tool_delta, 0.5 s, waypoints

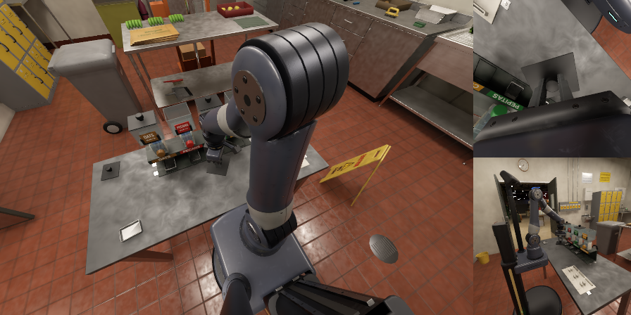R -75 567 356, 0 100 -2, -18 -2 -98, 25. Base. Head -24 56. Camera 751, 0 83 56, 100 0 0

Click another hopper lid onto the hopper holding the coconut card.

R525421384496502562492 B500500500 E500500
